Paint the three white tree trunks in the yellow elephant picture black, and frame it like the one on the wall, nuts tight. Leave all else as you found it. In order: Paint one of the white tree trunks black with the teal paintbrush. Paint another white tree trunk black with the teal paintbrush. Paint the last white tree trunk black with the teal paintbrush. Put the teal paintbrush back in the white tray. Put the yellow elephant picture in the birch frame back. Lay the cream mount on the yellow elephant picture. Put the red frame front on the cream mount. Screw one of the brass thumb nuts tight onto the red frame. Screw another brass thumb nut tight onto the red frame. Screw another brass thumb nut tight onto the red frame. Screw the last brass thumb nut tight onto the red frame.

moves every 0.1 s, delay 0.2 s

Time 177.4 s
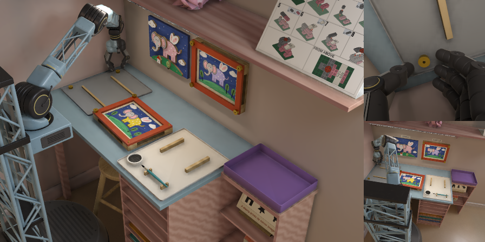C536 R406862894499600502404500473036t500469676i530528678m500528678r470528678e401742789

R500507500
R500504500
hold
hold
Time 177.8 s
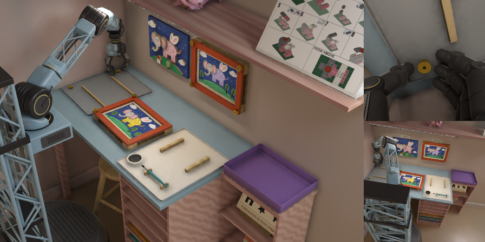C536 R406867894499600502404500473036t500469676i530528678m500528678r470528678e401744790

R500499499
Rt500502500i500498500m500498500r500499500
Rt500505500i500495500m500495500r500496500
Rm500495500r500496500
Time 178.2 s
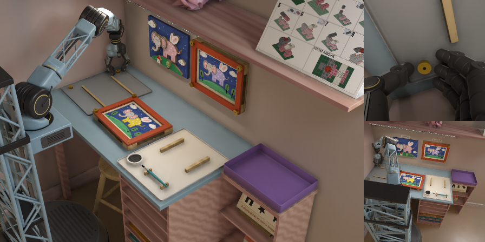C536 R406867894499600502404500473036t500469676i530528678m500528678r470528678e401745790

Rt500505500i500495500m500495500r500496500
Rt500505500i500495500m500495500r500495500
Rt500505500i500495500m500495500
Rt500504500i500497500r500495500
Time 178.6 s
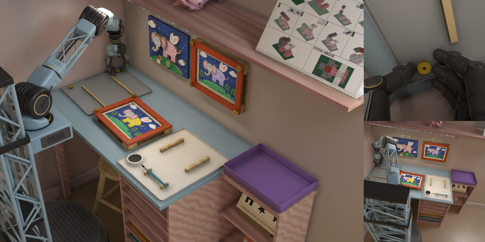C536 R406867894499600502404500473025t500475676i530522678m500523678r470524678e401744790

Rt500502499i500500499m500498499r500499499
Rt500504498i500500499m500497498r500498499
Rt500505498i500499499m500496498
Rt500505498i500498500m500495499r500497499
hold
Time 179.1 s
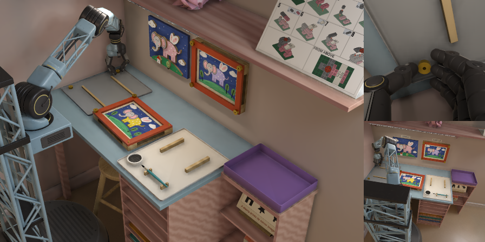C536 R406867894499600502404500473021t500477676i530519677m500522678r470522678e401744790

Rt500504499
Rt500502500i500501501r500498500
Ri500501500r500499500
R500499500t500503499
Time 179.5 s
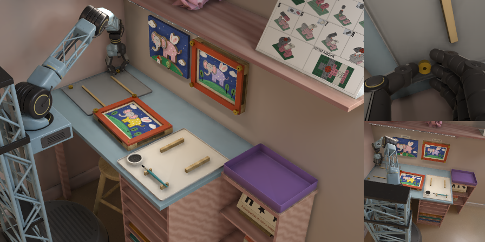C536 R406867894499600502404500473021t500478675i530517677m500522679r470522678e401744790

R500495500t500505499i500499500r500498500
R500488500t500504499r500499500
R500478500r500499500
R501471498t500503499r500499500
